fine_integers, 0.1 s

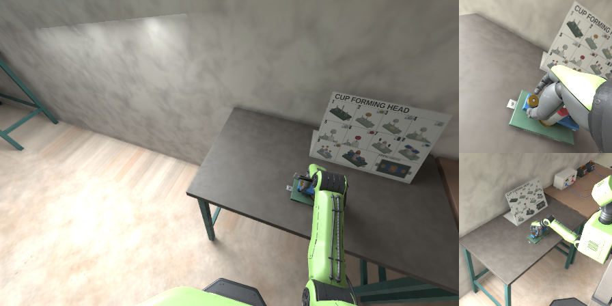R 571 -167 76, 3 12 -99, 98 -22 0, 23, tips 15 20 124, 15 73 125, 6 43 74, -10 40 66. Base. Camera 123 19 752, 60 15 -78, 25 -97 0
57059,-16712,7589,-23901,-19103,-1581,2296,1483,2043,12394,1486,7346,12504,637,4331,7394,-979,4029,6563,0,0,0

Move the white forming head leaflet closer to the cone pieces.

57105,-16720,8668,-23242,-20670,-723,2263,1504,2063,12394,1473,7308,12503,632,4355,7336,-981,4065,6541,1,0,1
